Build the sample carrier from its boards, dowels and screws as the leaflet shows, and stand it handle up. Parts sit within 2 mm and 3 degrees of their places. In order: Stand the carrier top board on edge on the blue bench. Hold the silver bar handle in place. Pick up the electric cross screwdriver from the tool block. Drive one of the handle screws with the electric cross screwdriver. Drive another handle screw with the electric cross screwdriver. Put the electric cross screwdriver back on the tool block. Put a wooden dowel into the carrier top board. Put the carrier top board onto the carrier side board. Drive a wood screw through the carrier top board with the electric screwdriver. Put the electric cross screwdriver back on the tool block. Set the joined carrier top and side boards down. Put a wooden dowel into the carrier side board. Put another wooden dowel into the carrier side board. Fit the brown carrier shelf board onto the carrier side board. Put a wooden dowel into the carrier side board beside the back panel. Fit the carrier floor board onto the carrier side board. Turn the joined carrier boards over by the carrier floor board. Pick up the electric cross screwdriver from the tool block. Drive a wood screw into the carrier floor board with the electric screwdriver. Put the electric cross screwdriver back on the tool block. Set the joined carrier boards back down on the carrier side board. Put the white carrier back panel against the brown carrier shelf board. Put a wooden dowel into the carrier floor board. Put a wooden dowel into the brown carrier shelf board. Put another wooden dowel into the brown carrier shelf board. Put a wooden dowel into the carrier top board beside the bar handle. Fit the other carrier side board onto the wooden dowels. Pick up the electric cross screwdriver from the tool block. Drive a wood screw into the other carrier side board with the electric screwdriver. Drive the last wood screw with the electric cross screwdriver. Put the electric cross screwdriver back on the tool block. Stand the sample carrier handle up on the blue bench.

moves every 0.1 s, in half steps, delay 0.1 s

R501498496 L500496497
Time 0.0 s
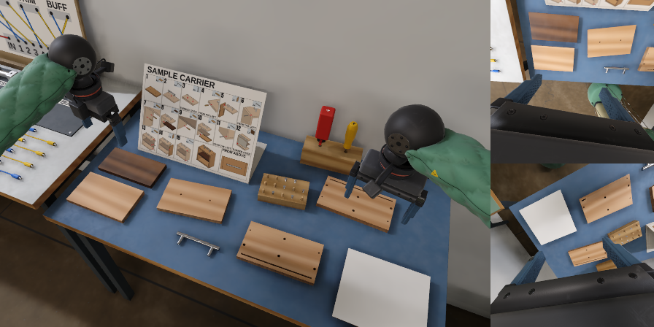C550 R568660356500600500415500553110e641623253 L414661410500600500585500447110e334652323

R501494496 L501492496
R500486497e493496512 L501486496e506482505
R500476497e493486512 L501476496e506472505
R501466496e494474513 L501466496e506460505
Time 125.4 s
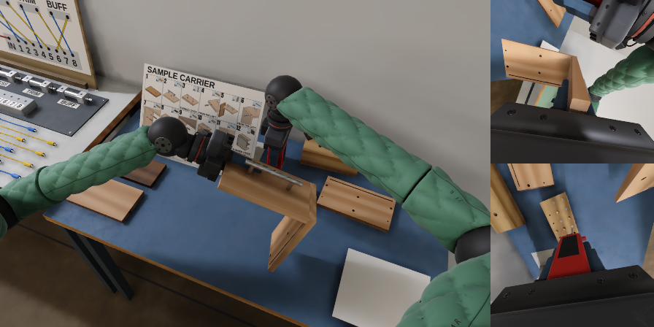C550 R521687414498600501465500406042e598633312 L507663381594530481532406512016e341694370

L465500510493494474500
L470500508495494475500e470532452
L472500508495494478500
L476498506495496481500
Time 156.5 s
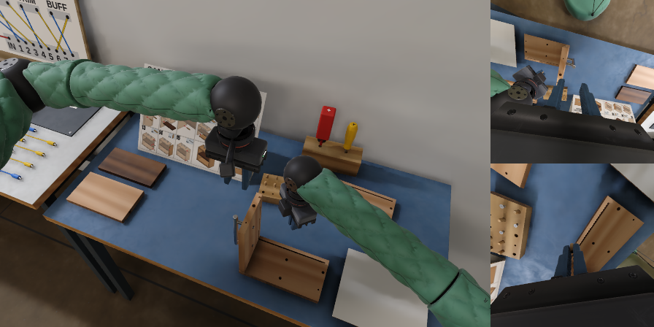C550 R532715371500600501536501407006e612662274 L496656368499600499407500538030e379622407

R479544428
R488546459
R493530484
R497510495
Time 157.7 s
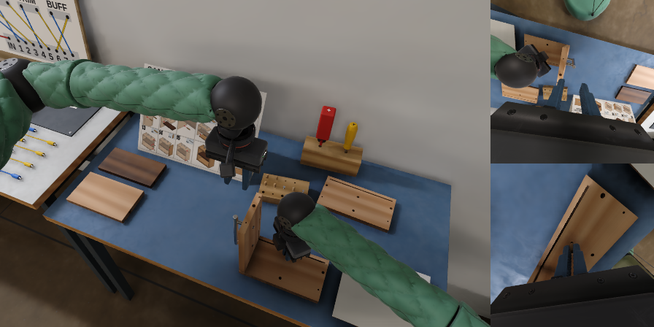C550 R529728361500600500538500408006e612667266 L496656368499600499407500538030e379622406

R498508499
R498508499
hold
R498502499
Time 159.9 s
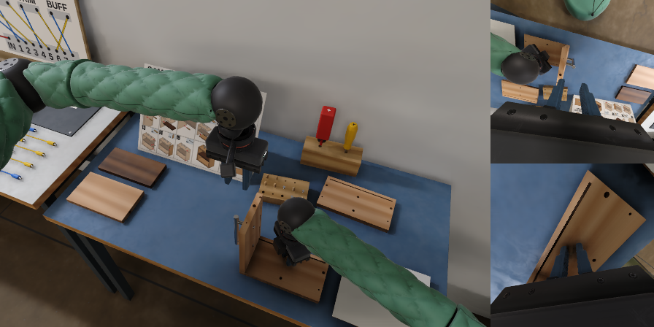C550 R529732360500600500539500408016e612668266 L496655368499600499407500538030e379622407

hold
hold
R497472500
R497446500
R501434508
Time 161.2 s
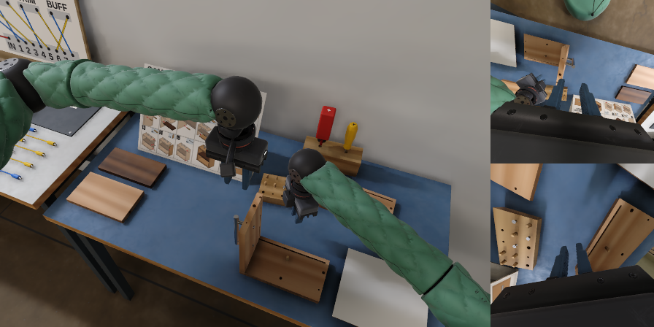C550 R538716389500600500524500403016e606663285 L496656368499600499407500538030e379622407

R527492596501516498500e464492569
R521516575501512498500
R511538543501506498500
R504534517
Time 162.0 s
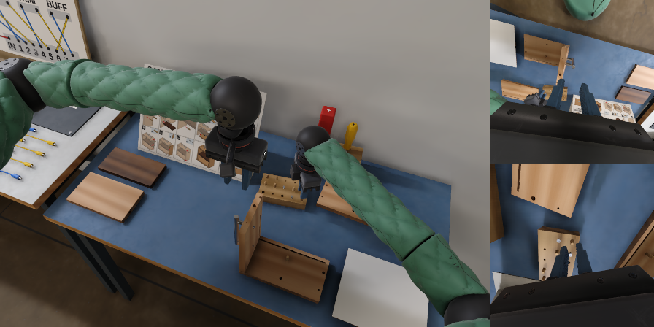C550 R543721408500600500514500401016e600663295 L496655368499600499407500538030e379622407

hold
R497506500
R498524499
R498536499
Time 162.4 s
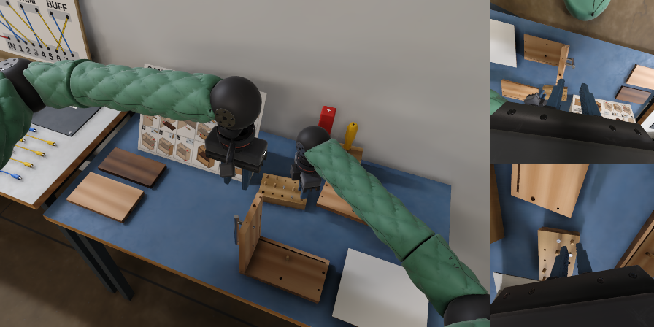C550 R543722408500600500513500401016e600664295 L496656368499600499407500538030e379622406

R498534499
R497522500
R498508499
hold
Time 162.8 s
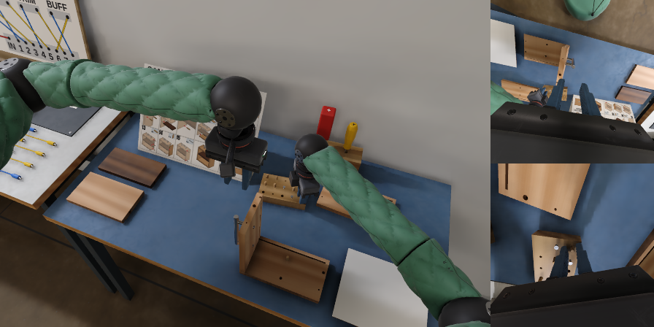C550 R543729408500600500513500401016e599667294 L496656368499600499407500538030e379622407

hold
R498496499500500500484
hold
hold
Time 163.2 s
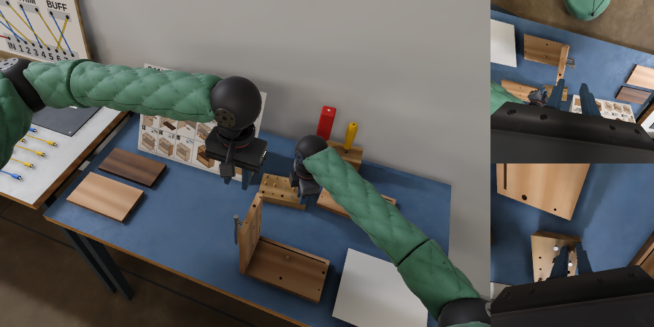C550 R544729408500600500513500401006e599667294 L496656368499600499407500538030e379622407

hold
hold
hold
R497476497
R497456497
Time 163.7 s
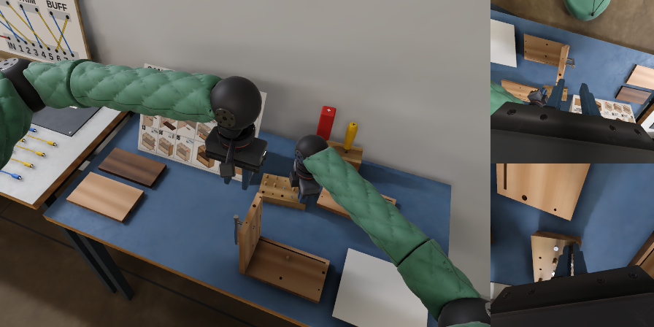C550 R543728408500600500513500401006e599666294 L496656368499600499407500538030e379622407

R497444497
R493444489500498500500
R485442462500494500500
R475442433500492500500
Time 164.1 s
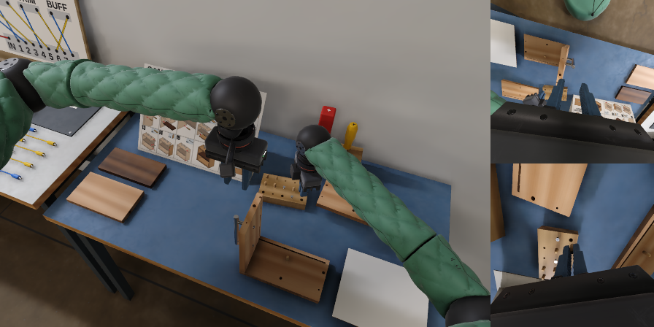C550 R543718407500600500514500401006e601663294 L496656368499600499407500538030e379622407

R470446415500490500500e528484466
R467454405500488500500
R467468402499488502500
R465482401497488500500
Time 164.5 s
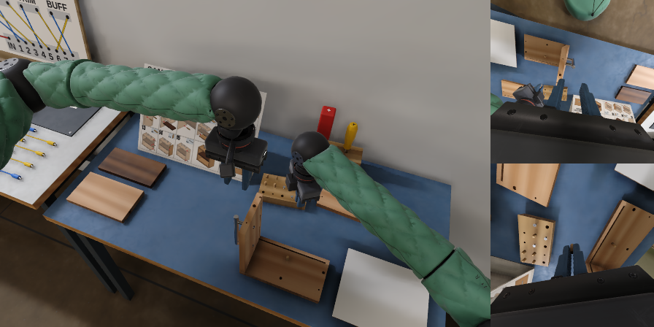C550 R536708387500600501523501403006e609659283 L496655368499600499407500538030e379622406

R464494397497486500500
R464508400497486500500
R464522400499488502500
R466532404500488500500
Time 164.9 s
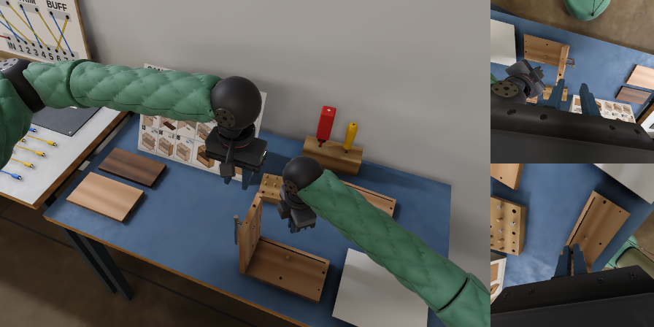C550 R531708369500600501531500405006e613660275 L496656368499600499407500538030e379622406

R467546405500488500500
R471554419498490499500
R479558444497494500500
R487554468499496502500
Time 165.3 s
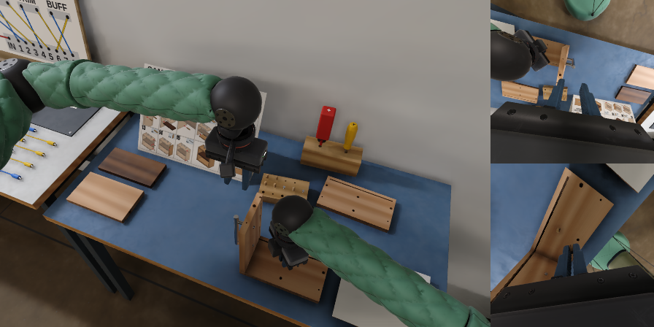C550 R524720349500600500538500408006e615665263 L496655368499600499407500538030e379622406

R493532486500498500500e497508495
hold
hold
hold
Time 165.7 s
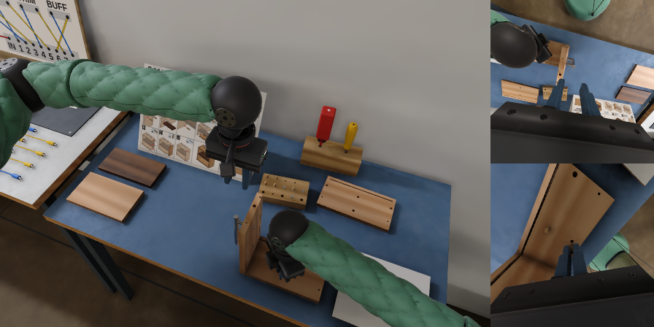C550 R524725348500600500539500408006e615666261 L496656368499600499407500538030e379622406

R498510499
R500522497
R500522497
R498512499
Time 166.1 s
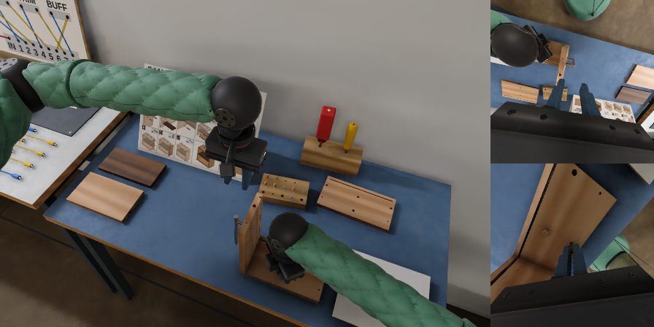C550 R524728348500600500539500408006e614667260 L496656368499600499407500538030e379622406

R497508500
R497508500
hold
R498506499
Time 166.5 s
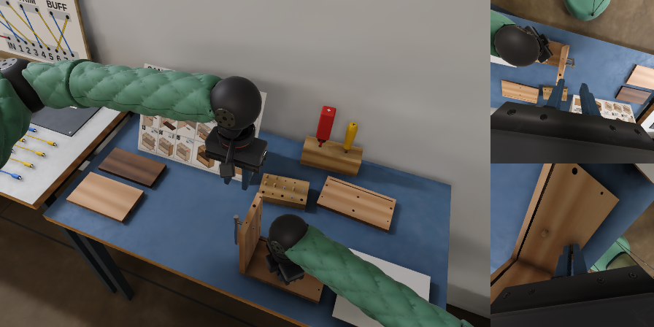C550 R524729348500600500539500408006e614667261 L496655368499600499407500538030e379622406

hold
hold
R500506497
R500514497
R500518497
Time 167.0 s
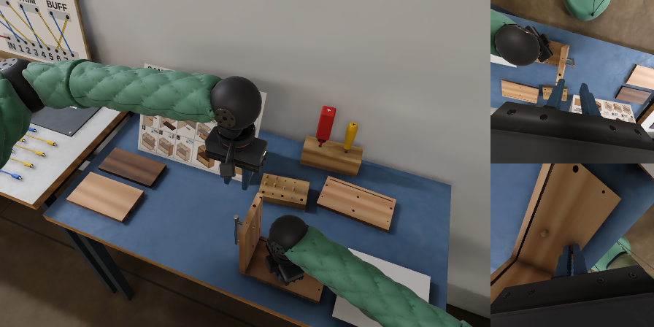C550 R524730348500600501539501408006e614668260 L496656368499600499407500538030e379622406

R500518497
R500516497
hold
hold
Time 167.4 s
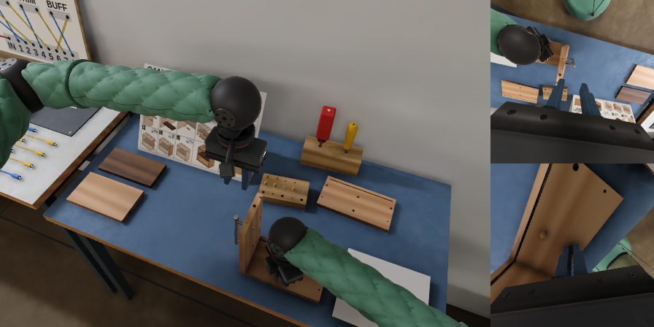C550 R524731348500600501539500408006e614669260 L496656368499600499407500538030e379622406

R500506497
R500502497498500499510
R500500497
hold
hold
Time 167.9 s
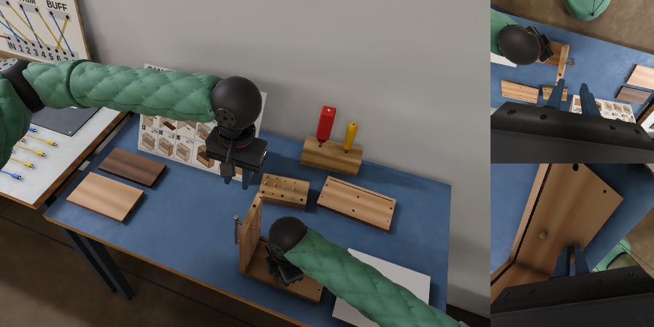C550 R524732348500600500539500408016e614669260 L496656368499600499407500538030e379622407

R497496497
hold
hold
hold
hold
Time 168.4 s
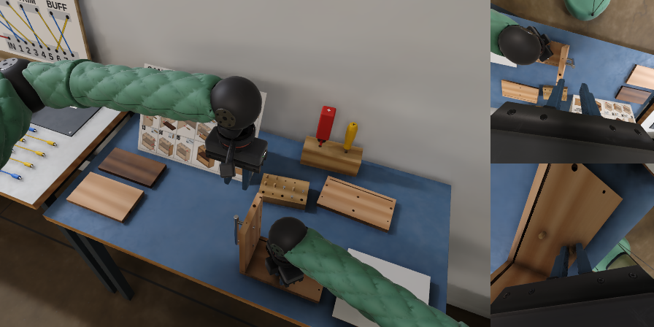C550 R524732348500600500539500408016e614669260 L496655368499600499407500538030e379622406

Re502490510
Re509470520
Re514454527
Re513450529
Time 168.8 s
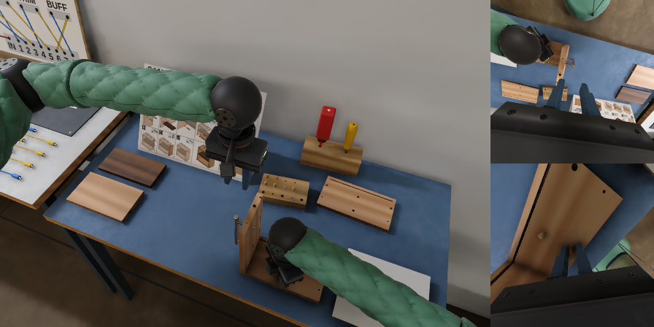C550 R524732348500600500539500408016e615666262 L496656368499600499407500538030e379622406

Re511448530
Re510450529
Re508450530
Re507446532
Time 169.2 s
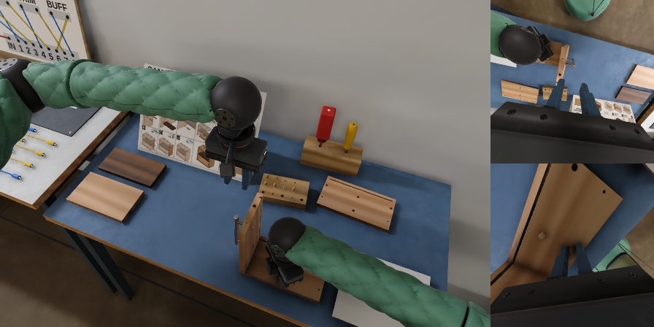C550 R524732348501600500539500408016e618652268 L496656368499600499407500538030e379622406

Re504450532
Re503450531
Re502448533
Re500446534
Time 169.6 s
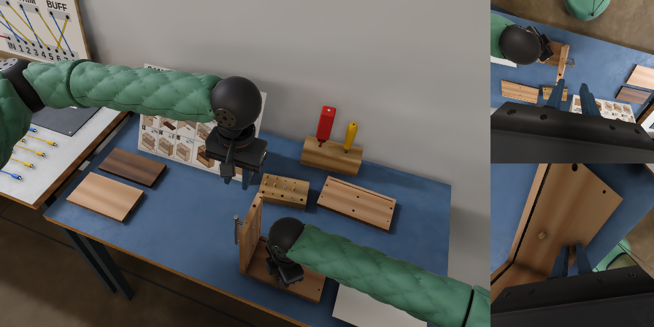C550 R524732348500600500539500408016e619644272 L496656368499600499407500538030e379622406

Re497450534
Re496446536
Re492446538
Re489448538
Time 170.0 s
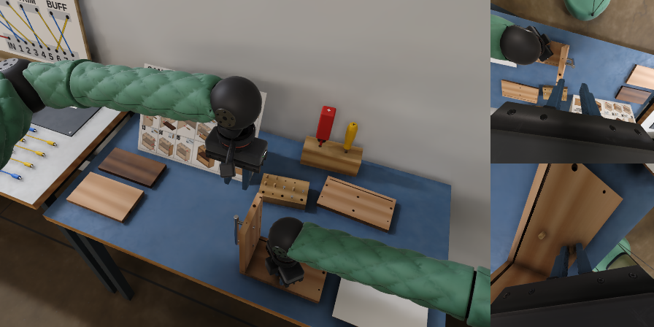C550 R524732348500600500539500408016e619629280 L496656368499600499407500538030e379622406

Re491446536
Re489444538
Re485444540
Re484446538
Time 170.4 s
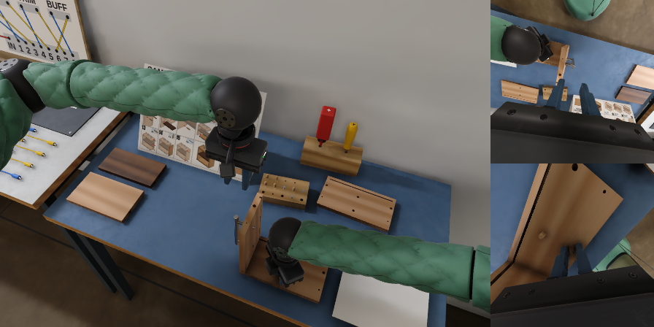C550 R524732347500600500539500408016e617621285 L496656368499600499407500538030e379622407

Re481444541
Re477446540
Re474442544 Le500504500
Re479458535
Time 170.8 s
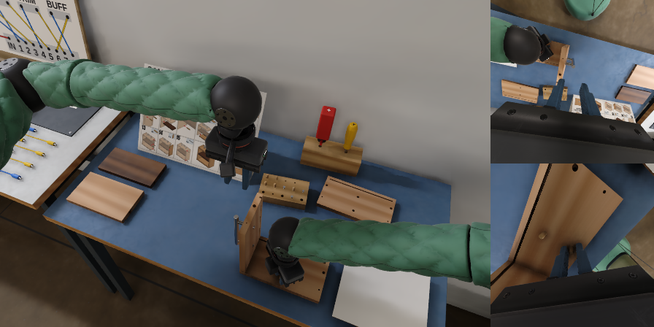C550 R524732347500600500539500408016e613606294 L496656368499600499407500538030e379622407

R499492502
hold
hold
hold
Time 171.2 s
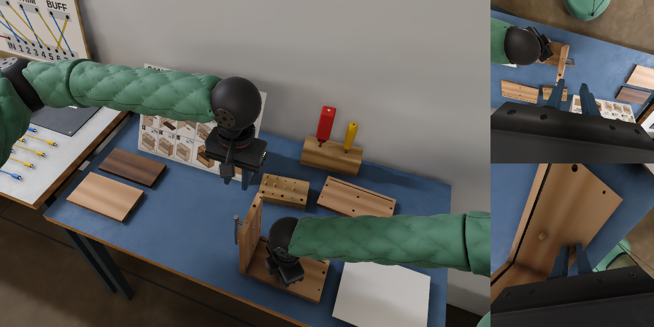C550 R524732348500600500539500408016e612602296 L496656368499600499407500538030e379621406

hold
R496470499e513514482 L481486505
R494442501500502500540e526522459 L464474509
R499428507502504501540e523510460 L456466513501500498500e453470500
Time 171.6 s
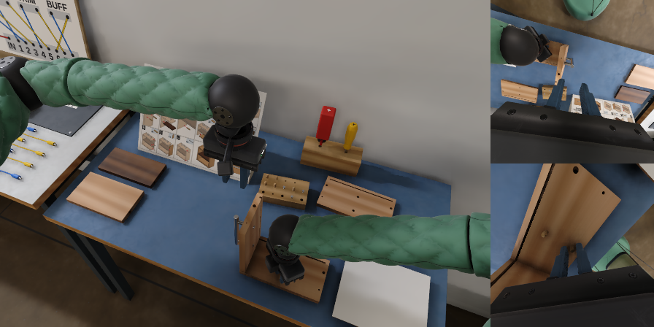C550 R524726348500600500539500408016e614604291 L493653369499600499407500538030e375620406

R502432525502508504540e509488479 L457468511e453454497
R509436557501516511540 L457468514e453456497
R515444582500524516540 L459470515
R520448598500526518535 L460472514
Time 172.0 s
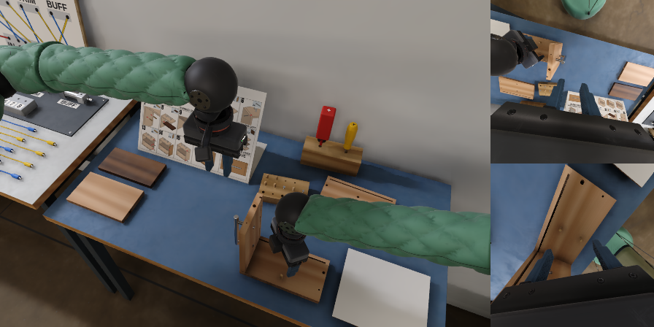C550 R526714358493600501528503404095e616601287 L484647372500600500407500538030e365611406

R519448599500526518500e495502509 L460470514
R513450600501528521500e492502516 L459470512
R505448600501530521500e486506530 L457468511
R492452600502530520500e483510536 L457468511
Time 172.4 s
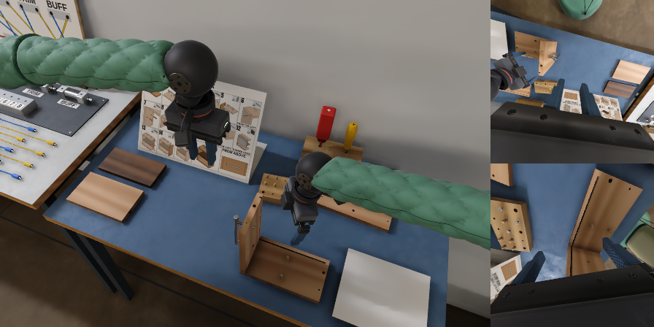C550 R529705377481598503511505401110e616601287 L478642375500600500407500538030e358609405

R481458601502530520500e475518549 L457470511
R464468600501530521500e469526555 L457474511502500501500
R451470600501530521500e463524563 L460466514
R436478595502528520500e457528571 L461468512
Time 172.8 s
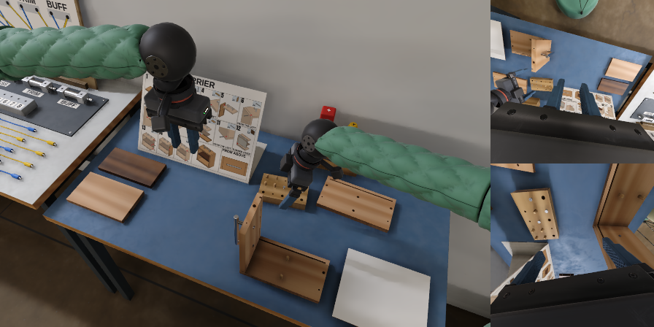C550 R523697401466594509486504401110e610603298 L468636378500600500407500538030e348606402

R427480590502526517500e453526572 L461470512
R419488578501520514500e446530577 L475482505
R411496572503518513500e442530576 Le493506499
R408500567502514510500e436524577 L500494497501500498500
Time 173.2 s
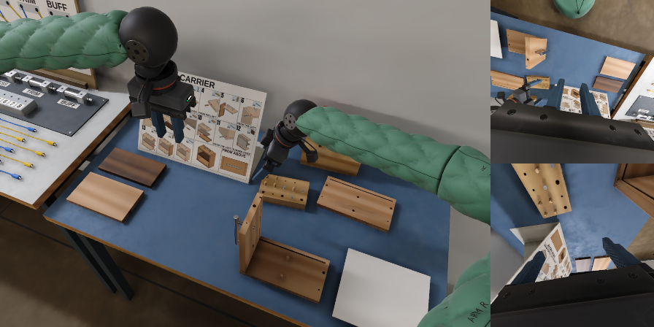C550 R506694419458589515470502405110e600606312 L463632380500600501407500538030e342603400

R407508558502510507500
R403504554503508505500e427526575 Le503506503
R398510548502506504500e424528575
R399514540500504503500e421524572
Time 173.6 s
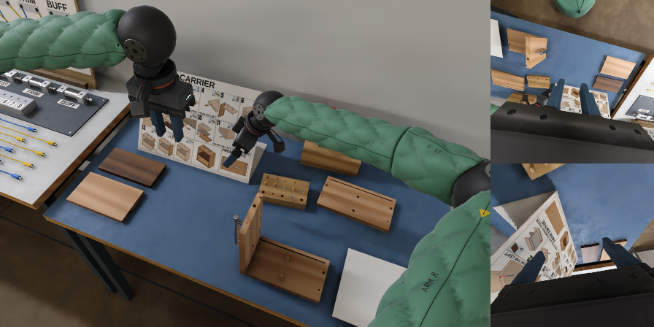C550 R486696431455588518464501407110e587609326 L463632380500600501407500538030e342604400

R397518536500504503500e418532567
R396520531502504501500e418530564
R394522527502504501500e414532559
R395522519502502501500e415532555
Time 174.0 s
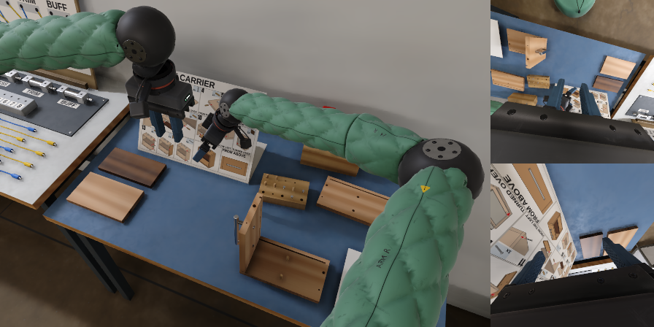C550 R464701438455587519461500408110e571612339 L463632380500600501407500538030e342605400

R395522514e412528552 L504494495500500500500
R393530510e409538549 L502502494
R394526511e406538547
R393528510e404544543
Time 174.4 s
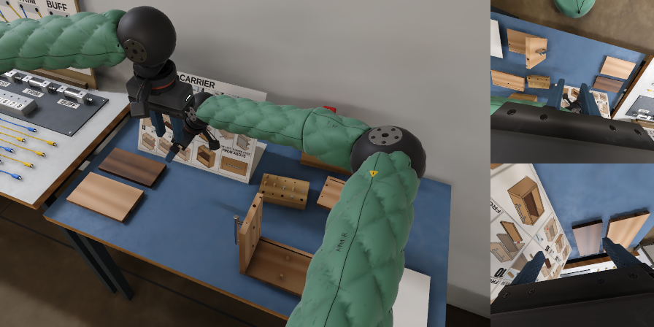C550 R442707442454587519461500408110e554615348 L463632380500600501407500538030e343604400

R394528511e404540537
R399526509e400538536
R393528507e395546532
R399532509e399554525
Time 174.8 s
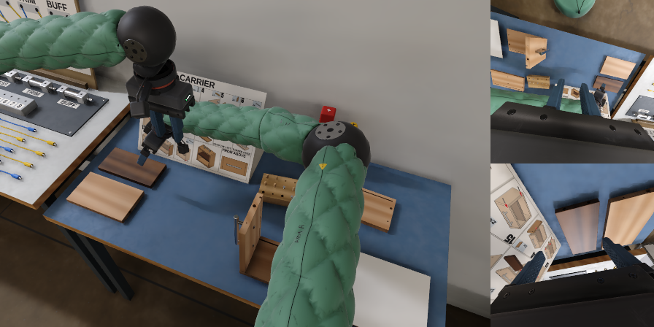C550 R420714444454587519461500408110e535620355 L463632380500600501407500538030e343604401

R407538508e401556519
R436550504e420560511
R466558500e442564504
R491542498
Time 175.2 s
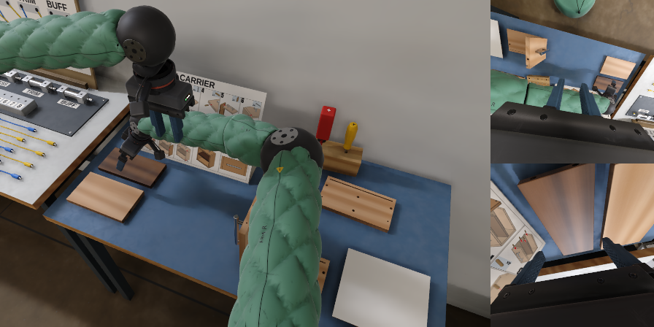C550 R405725446454587519461500408110e520629358 L463632380500600501407500538030e343604401

R500512497
hold
hold
hold
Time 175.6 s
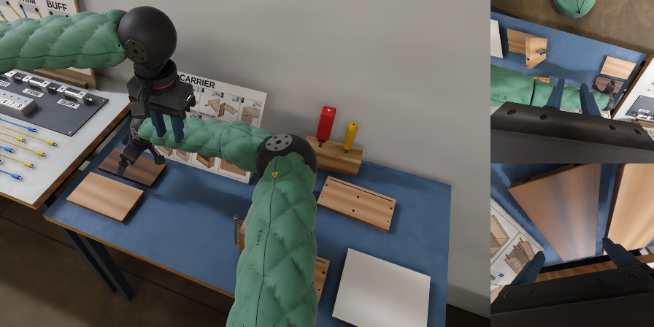C550 R405727446454587520461500408110e520630358 L463632380500600501407500538030e343604401

hold
hold
R502496494 L504496495
hold
